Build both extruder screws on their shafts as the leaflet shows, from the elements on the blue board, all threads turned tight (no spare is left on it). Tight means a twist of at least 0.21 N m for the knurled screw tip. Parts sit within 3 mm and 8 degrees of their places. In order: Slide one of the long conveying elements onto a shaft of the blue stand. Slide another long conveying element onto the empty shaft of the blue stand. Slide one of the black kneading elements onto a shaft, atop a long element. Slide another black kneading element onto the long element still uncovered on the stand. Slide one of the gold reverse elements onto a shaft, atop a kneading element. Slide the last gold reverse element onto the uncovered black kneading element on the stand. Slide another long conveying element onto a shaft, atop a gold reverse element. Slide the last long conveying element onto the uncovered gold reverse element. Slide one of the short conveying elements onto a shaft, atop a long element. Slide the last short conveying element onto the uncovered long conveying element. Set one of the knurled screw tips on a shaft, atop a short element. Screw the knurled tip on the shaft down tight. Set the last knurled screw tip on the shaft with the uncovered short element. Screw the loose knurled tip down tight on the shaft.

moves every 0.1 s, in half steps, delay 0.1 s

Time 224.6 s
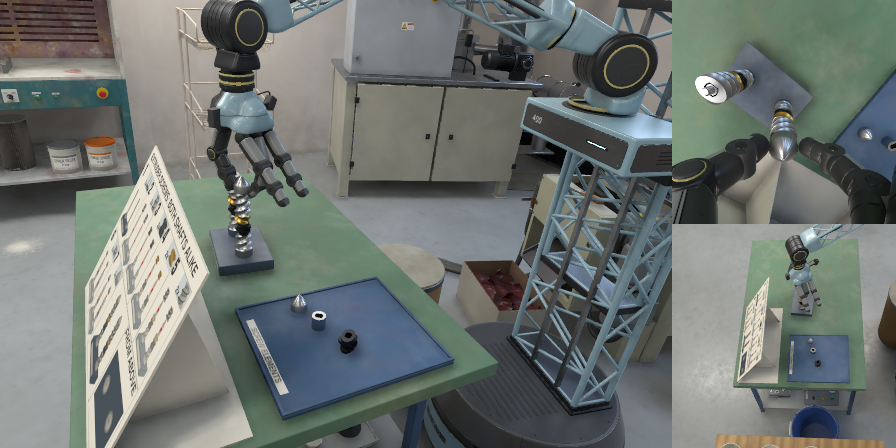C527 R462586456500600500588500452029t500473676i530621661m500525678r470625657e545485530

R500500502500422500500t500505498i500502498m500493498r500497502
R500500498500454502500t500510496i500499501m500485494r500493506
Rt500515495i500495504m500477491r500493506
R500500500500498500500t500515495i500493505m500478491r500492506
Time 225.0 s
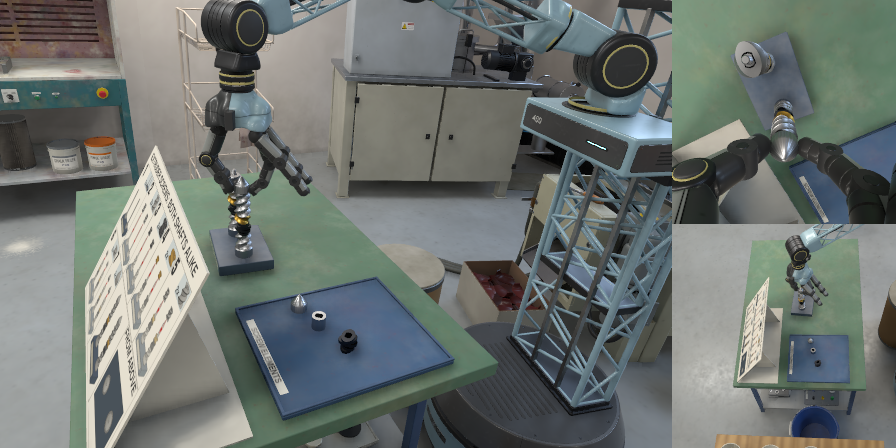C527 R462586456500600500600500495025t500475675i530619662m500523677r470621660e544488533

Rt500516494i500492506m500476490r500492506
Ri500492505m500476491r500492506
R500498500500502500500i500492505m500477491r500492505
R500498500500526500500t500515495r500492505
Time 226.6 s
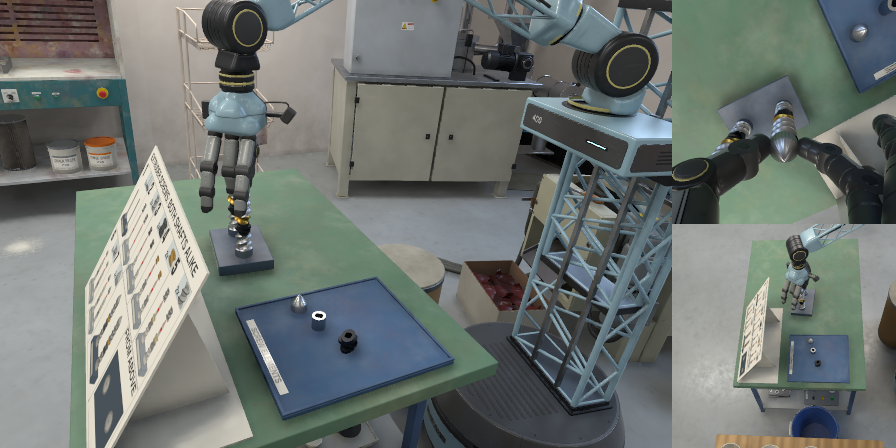C527 R462586456500600499478499402023t500475675i530597676m500522677r470594676e548478524

R502498499502594500500e510484478
R500498498502594499500
R500500500500596498500
R500498500500596500500
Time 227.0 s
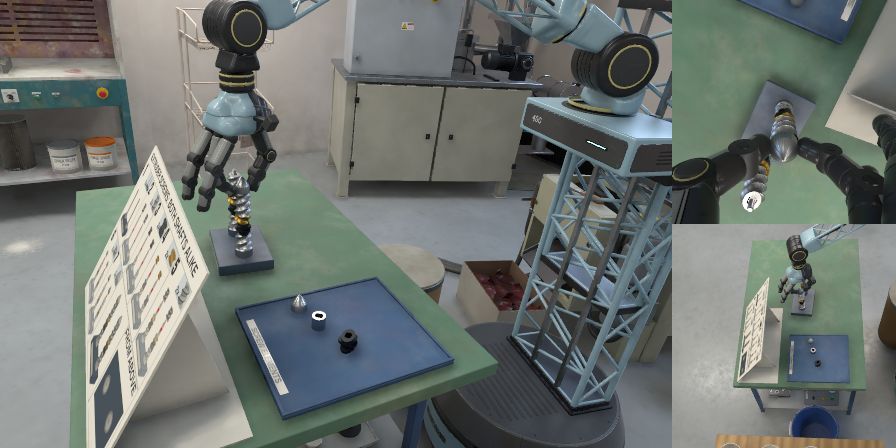C527 R462586456500600500422500437023t500475675i530597676m500522677r470594676e550475519

R500498500502596500500
R500500500502596500500e510486474
R500500500502596500500
R500498500500588500500
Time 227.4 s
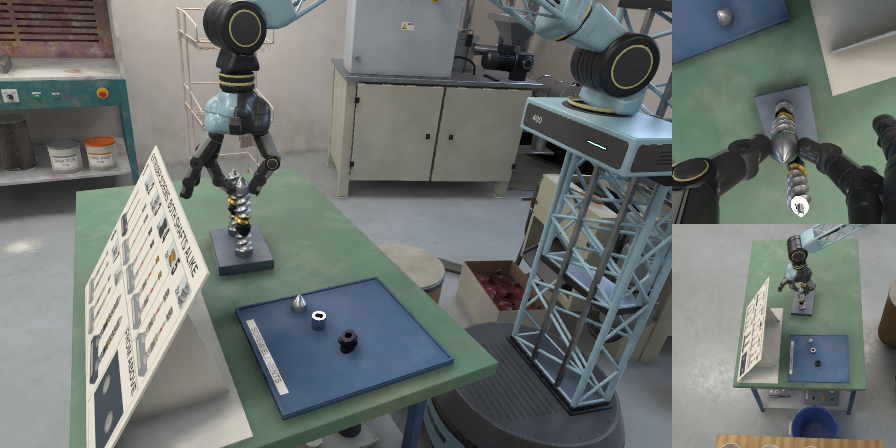C527 R462586456500600500400500501023t500475675i530597676m500522677r470594676e552472514

R500498500500574500500
R500498500500556500500t500508498m500489497
R500498500500536500500t500501500m500499500
R500500500500510500500t500499500m500501500
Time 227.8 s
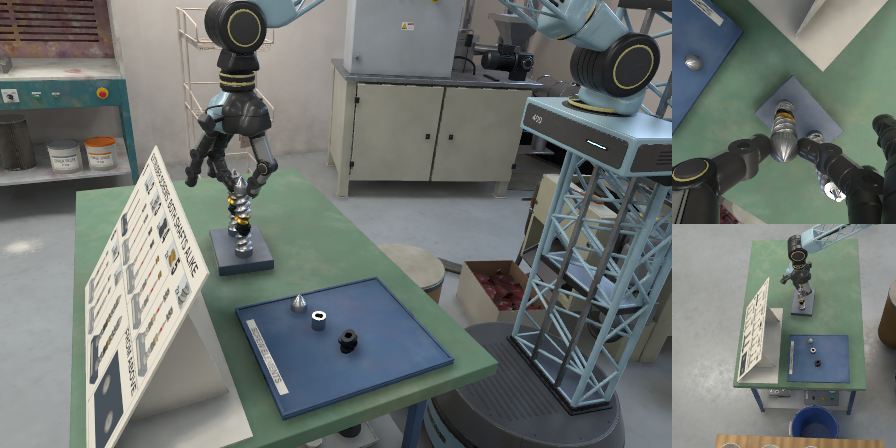C527 R462586456500600499412500547024t500475676i530597676m500522677r470594676e554470509

R500500500500480500500
R500500502500450500500t500499499m500500499
R502500500500422500500m500500499e489512528
R502500500500408500500t500496500i500503498m500503500r500504498
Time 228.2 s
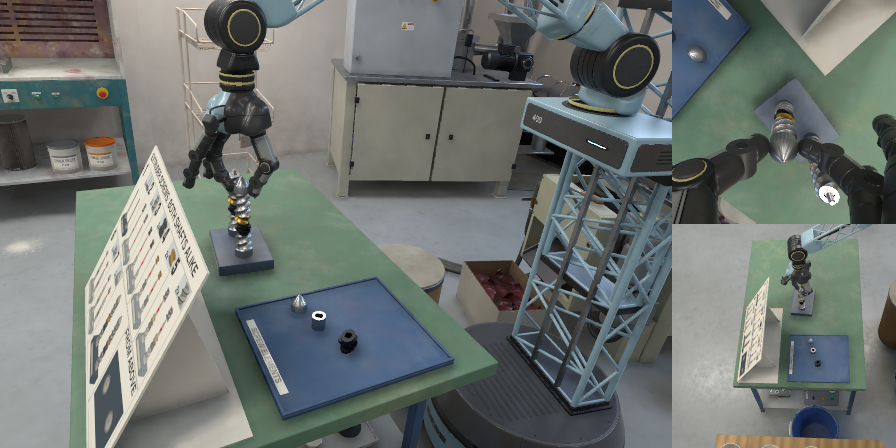C527 R462586456500600499404500529028t500473676i530597676m500524677r470594676e554470510

R500500502500404500500m500504500
R500500500498406500500t500497500i500505498m500503500r500505498
R500500500498406500500t500498500i500514492r500513493
R500500500500406500500i500516490m500501501r500515491e487518528
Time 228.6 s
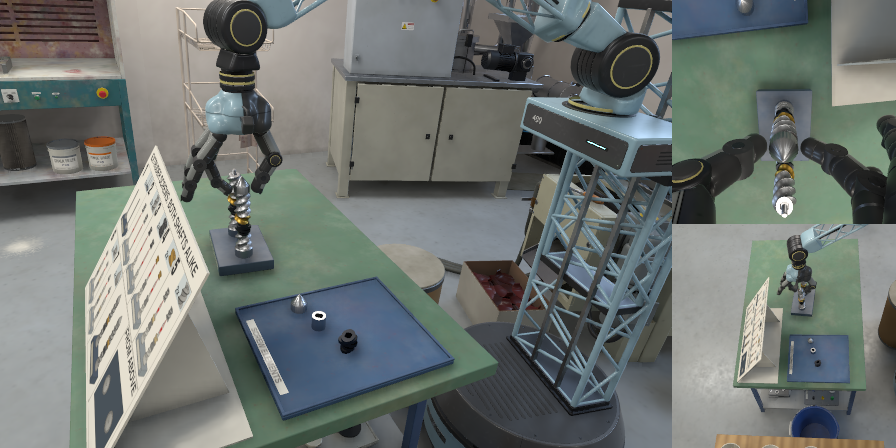C527 R462586456500600499407500463034t500470675i530602673m500528677r470599674e551472515

R500500500500406500500i500514490r500519488
R500500498498406500500i500513490r500515490
R500500500498406500500i500510492r500512492
R500500500500406500500
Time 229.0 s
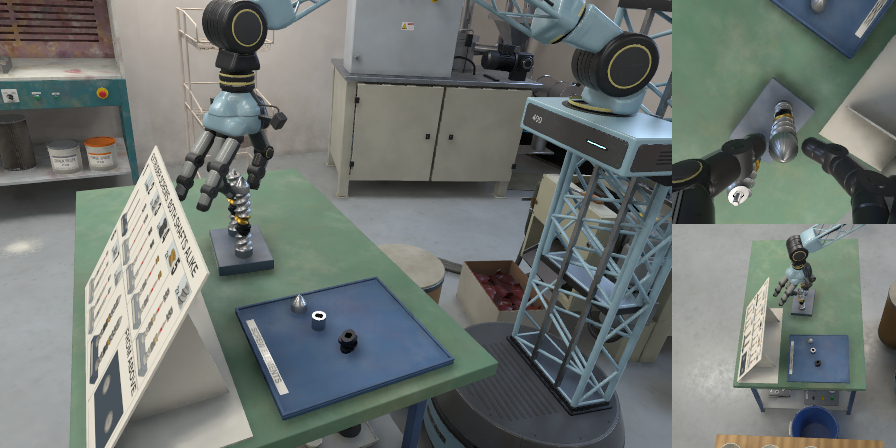C527 R462586456500600499450500413036t500469675i530619661m500529678r470619661e549476521

R500500500500406500500r500503497e490520522
R500500500500408500500r500501499
R500500502498408500500i500501499r500501499
R500498502498406501500
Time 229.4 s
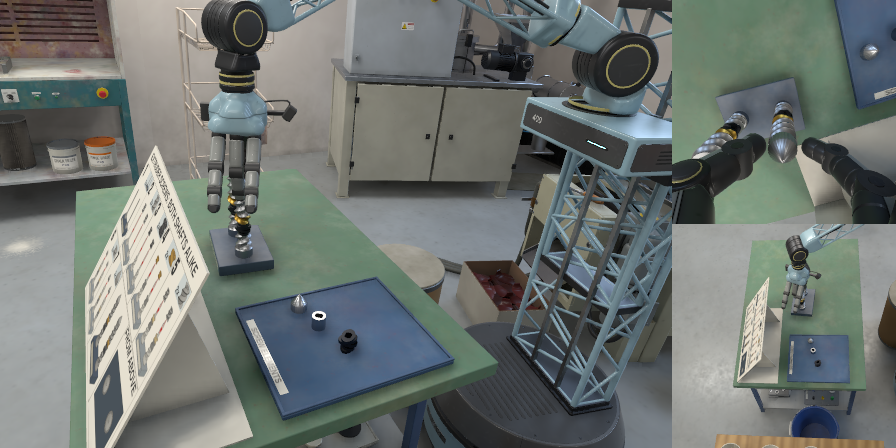C527 R462586456500600500514500401036t500469675i530624658m500529678r470624658e547480525

R500500500498406501500e490520522
R500500498500408500500t500502500m500497500
R500502500500410500500t500504500m500495500
R500498498500410500500m500495500e491524518
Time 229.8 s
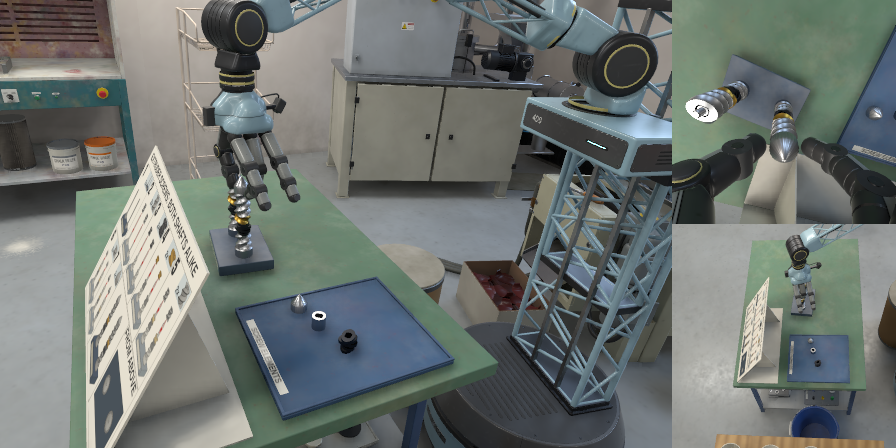C527 R462586456500600500572500431034t500470675i530624657m500527678r470625657e545483530

R502500500500410500500t500504500m500495500
R500500500498410500500t500504500
R500500500498432500500t500503499i500499501m500494498r500499501
R500500500500468502500t500508497i500494505m500483494r500493506
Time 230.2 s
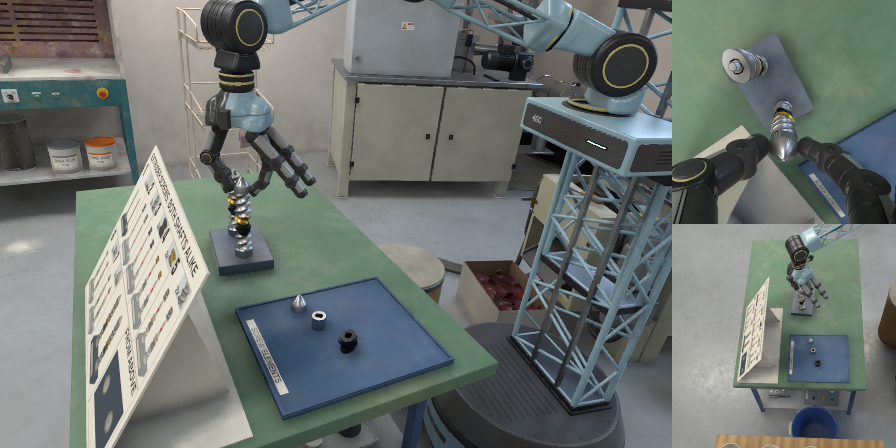C527 R463586456501600500599499487027t500474676i530624657m500524678r470625657e544488533

Rt500514495i500493506m500476490
R500498500500500500500i500492506m500478491r500492506
Rt500514496i500492506m500477491r500492506
Rt500513496i500492506m500479492r500492506
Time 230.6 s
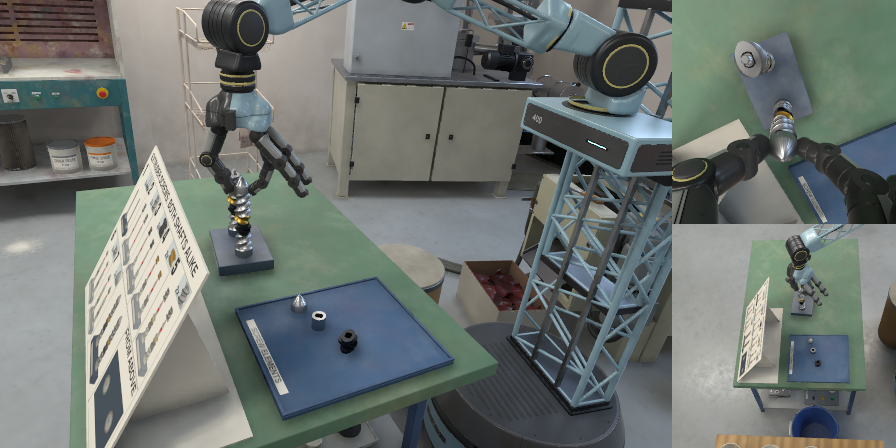C527 R463586456500600500600500495023t500475675i530617663m500521677r470616664e544488534

R500498500500510500500i500492505r500492505
R500500500500540500500t500512496i500492505m500480492r500492505
R500500500502572500500t500511496i500492505m500481493r500492505e505486489
R500498500502588500500t500510497i500492505m500482494r500492505
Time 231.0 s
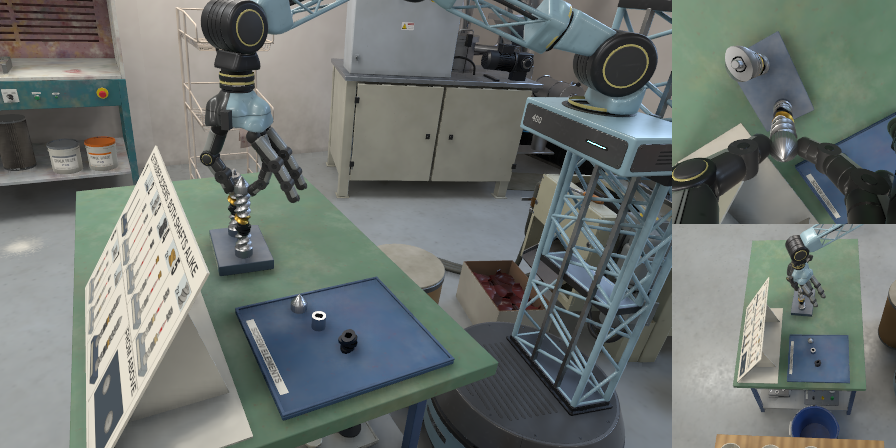C527 R462586456500600499597499477023t500475675i530607670m500521677r470607670e544488533

R500500500502592500500i500492505m500483494r500492505
R500498500500592500500i500494503r500494503
R500500500500592500500t500510497e507484487
R500500500500592500500t500509497i500498501m500484494
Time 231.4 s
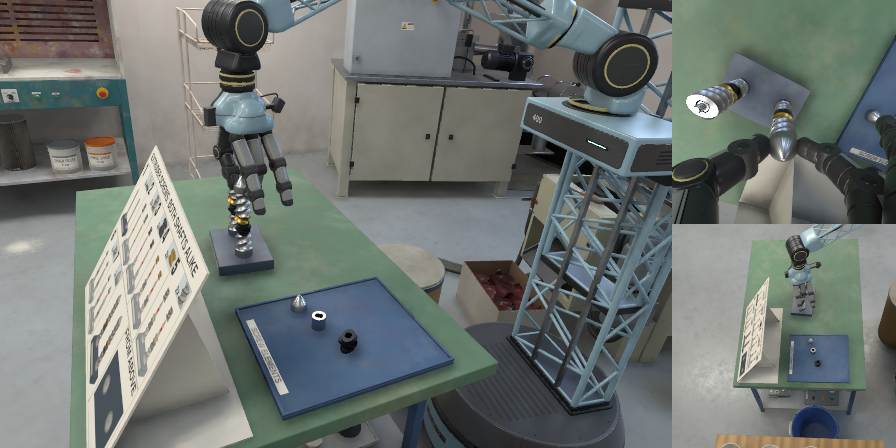C527 R462586456500600500564500423023t500475675i530598675m500521678r470598675e545483530

R500500502500592500500i500497501r500498500
R502498500502592499500
R502500500502592499500m500485495r500498501
R502500500500592500500e506484483
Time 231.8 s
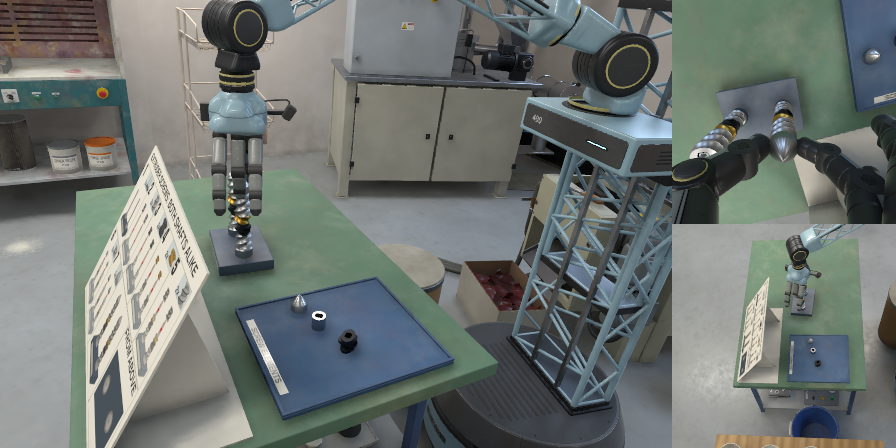C527 R462586456500600500504500400023t500475675i530595676m500521678r470595676e547480526

R502498500500592500500
R502500500500594500500
R502500500502596499500
R502498500502596500500t500508497m500486495
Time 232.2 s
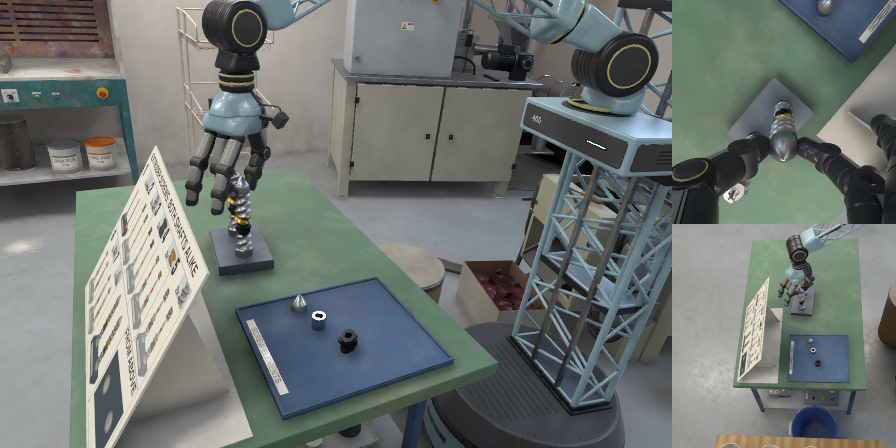C527 R462586456500600499442499419023t500475675i530595676m500522678r470595676e549476522

R502500500502596500500e508486475
R502500500500596500500m500485495
R500500500500596498500t500509497
R499500504502596499500t500510497m500483494
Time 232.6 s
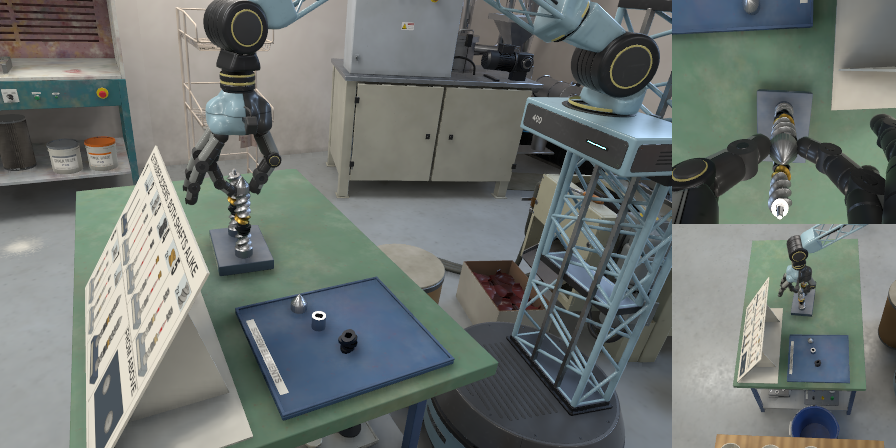C527 R463586455500600499404500473024t500475675i530595676m500522678r470595676e551473516

R501500504502596500500m500482493
R501500502502584500500m500483494
R502498500500570500500e506492485
R500500500500548500500
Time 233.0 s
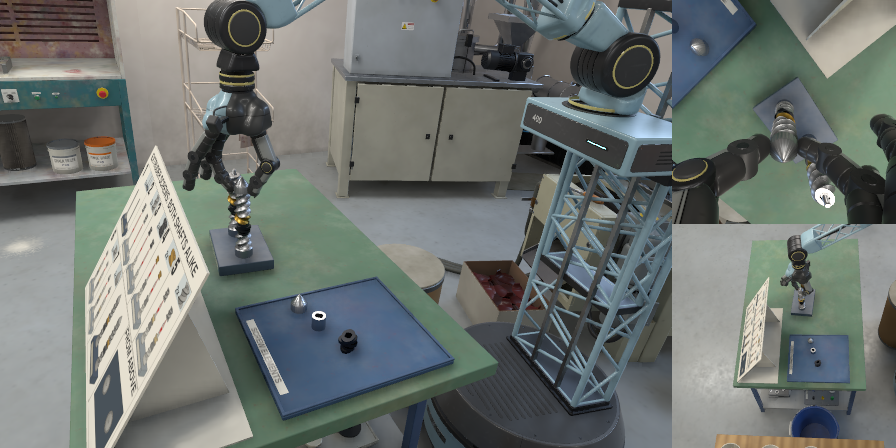C527 R462586456500600500406500534024t500475675i530595676m500522678r470595676e553470510

R501500502500528500500t500508498m500485495
R503500505500512500500t500503499m500494498
Rt500499500m500501500
hold
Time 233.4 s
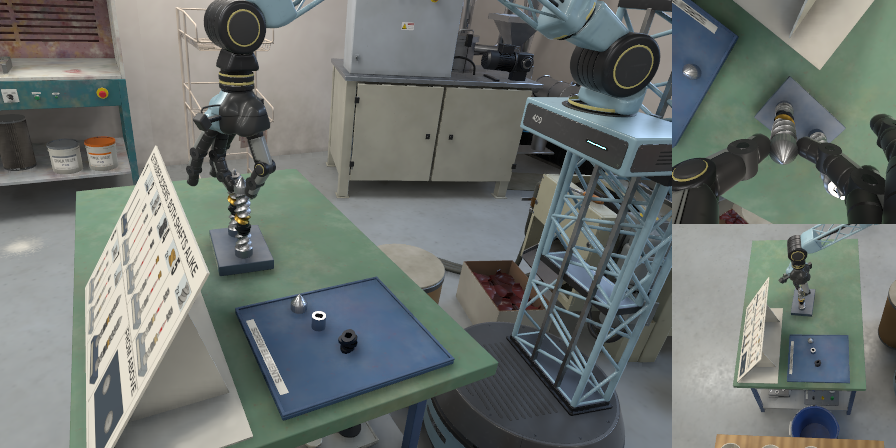C527 R462586456500600499414500551025t500474675i530595676m500523678r470595676e554470509

R502500500502500499500t500499500
Rt500499500m500501500
Rt500498500
hold
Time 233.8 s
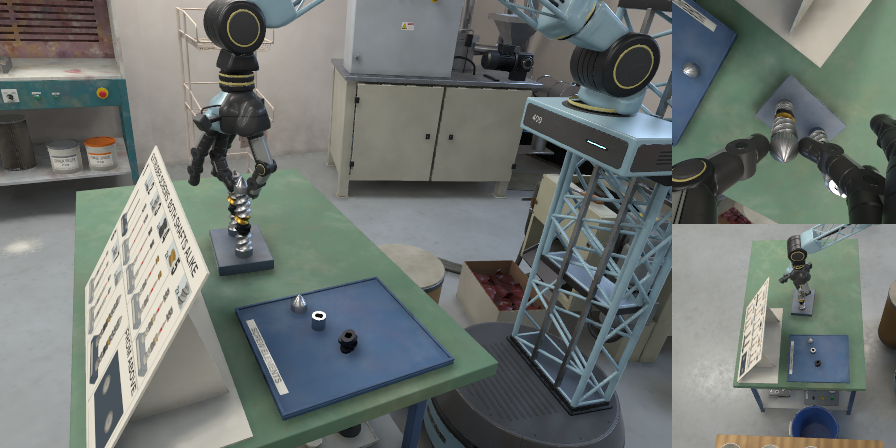C527 R462586456500600500414500552030t500472675i530595676m500525678r470595676e554470508

R500500502500498500500t500499500
R500500500498484500500t500497500m500503500
R500500500498464500500t500499500
R500500500500440500500t500499500i500514493m500504500r500513493
R500500500500422502500i500530481m500498499r500530480
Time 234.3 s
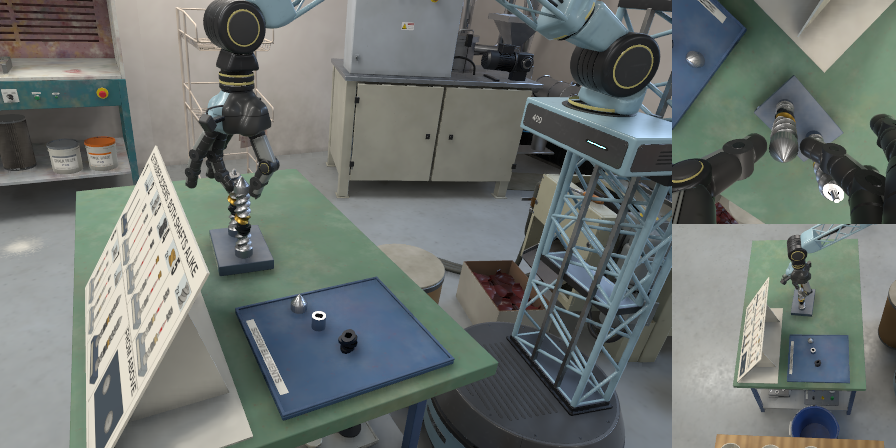C527 R462586456501600500407501537034t500470676i530595676m500527678r470595676e553470510

R500498500498412501500t500504500m500494499
R500498502498410500500m500495500e488514532
R500500500500410500500t500504500m500496500r500506495
R500502500500414500500t500504500m500501500
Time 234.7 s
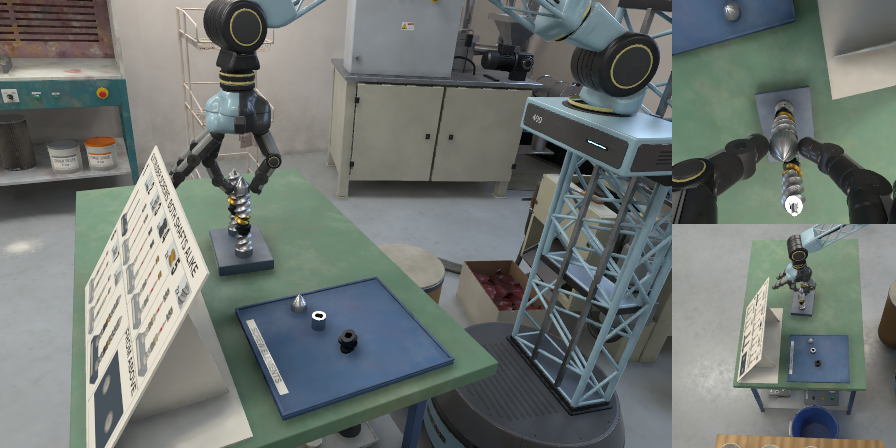C527 R462585456500600499403500476028t500473676i530624658m500524678r470624658e552472515

R502500500500440500500t500504499i500499500m500492498r500499501
R500498502500474500500t500510497i500496503m500483494r500493506
R500498500500494500500t500515494i500493506m500473489
Rt500515494i500492506m500475489r500492506
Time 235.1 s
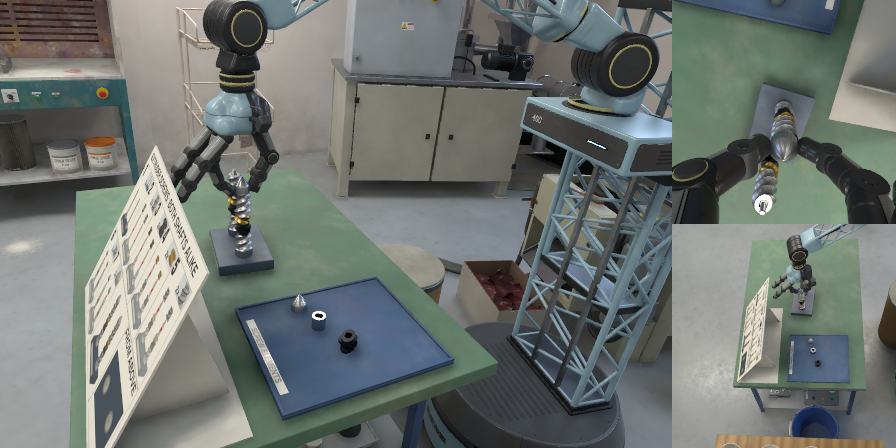C527 R462586456500600500417500444024t500475675i530622659m500522678r470621660e550474518

Rt500517494i500492506m500475489r500492506
R500498500500510500500i500492506r500492506
R500498500500532500500i500492505r500492505
R500498500500554500500i500492505r500492505e504494491
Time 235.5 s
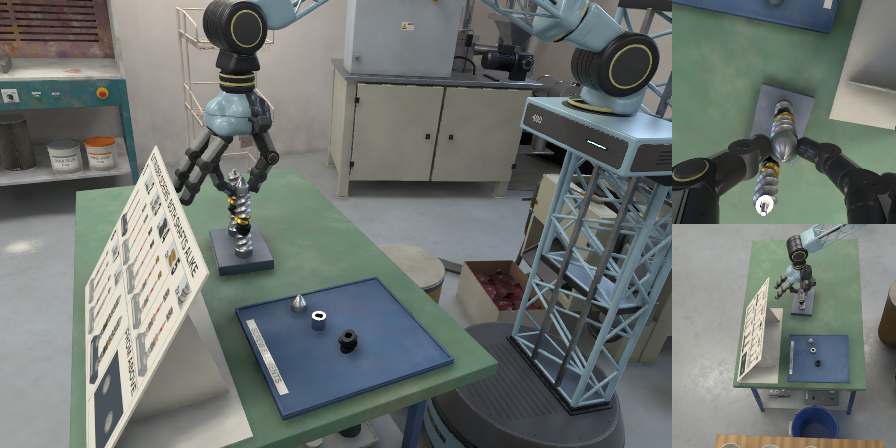C527 R462586456500600500415500448023t500476675i530612667m500521677r470612667e550474518

R502498500500564500500i500492505r500492505
R502498500500564500500i500492505m500475490r500492505
R500498500500564498500i500492505r500492505
R500498500500564498500
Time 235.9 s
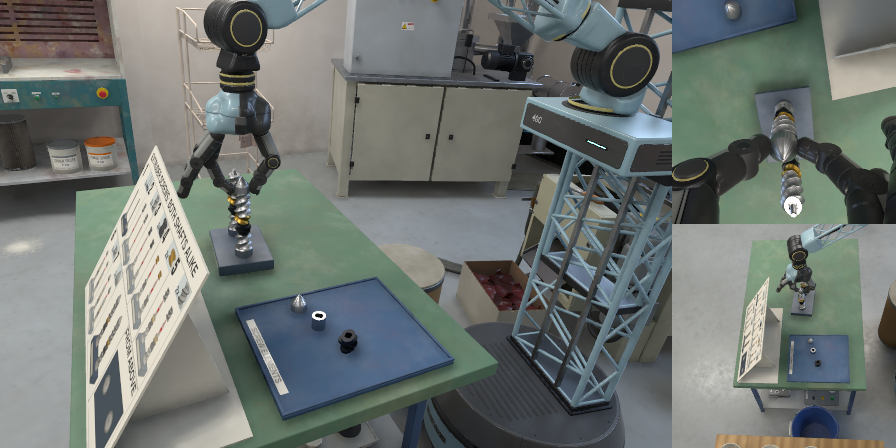C527 R462586456500600499401500488023t500475675i530602673m500522678r470602673e552472515

R500500500502564500500
R502498500502560500500
R500498498500548500500
R499500496500532500500
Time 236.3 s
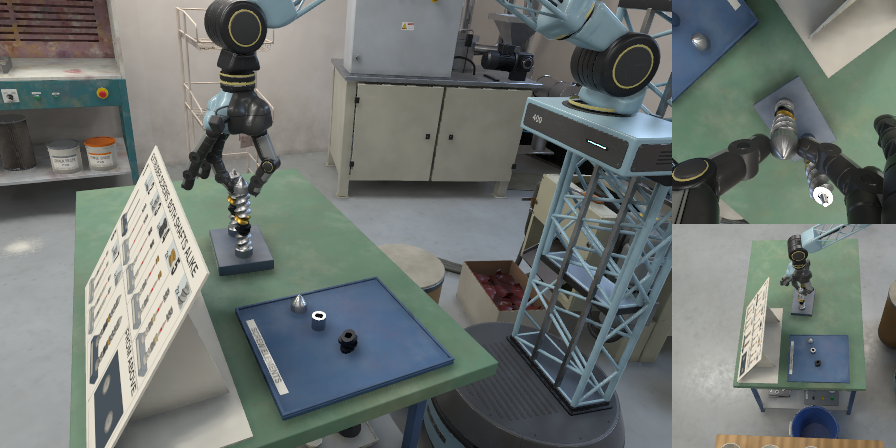C527 R463586457500600500405500530023t500475675i530598675m500521678r470598675e553470511

R499500496500516500500
hold
hold
R499500496500514500500e498504500
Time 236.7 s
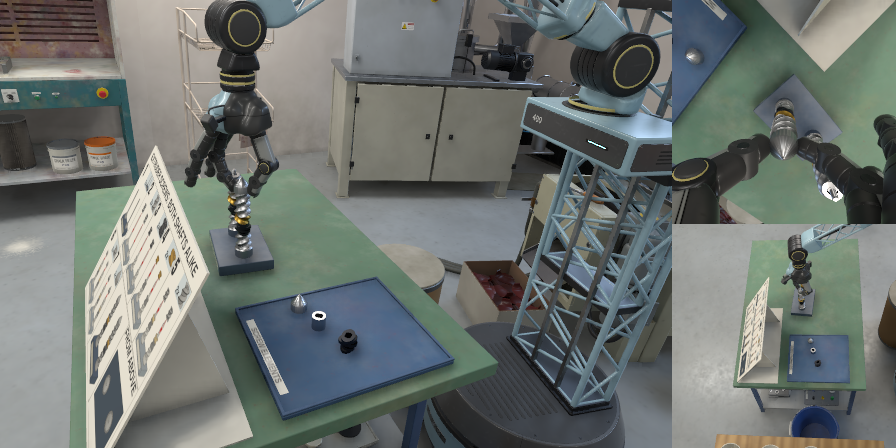C527 R463586457500600500408500540023t500475675i530598675m500521677r470598675e554470509

R499500496500526500500t500515495m500477491
R499500496500522500500t500514495m500479492
Rt500512496m500482494
hold
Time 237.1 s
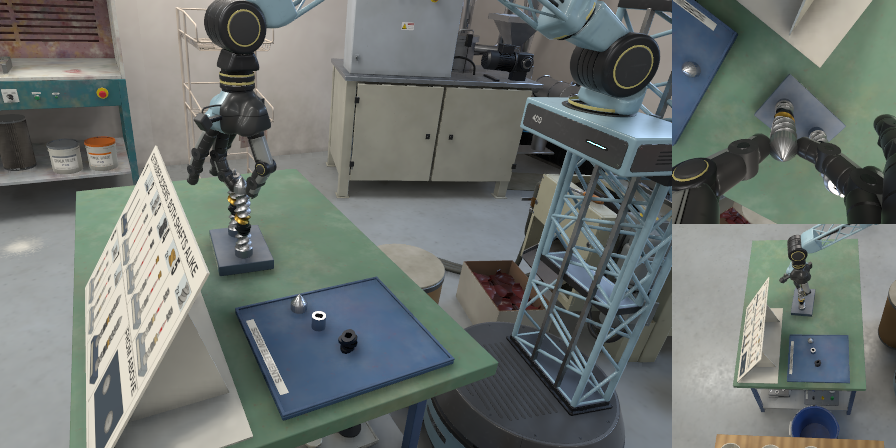C527 R462586456500600500414500552023t500475675i530598675m500521678r470598675e554470509

hold
Rt500508498i500501499m500486495r500501499
Rt500494504i500508495m500506503r500508495
Rt500461508i500518489m500530507r500518489
Rt500446505i500521486m500559503r500522485
Rt500442497i500518486m500551500r500516489
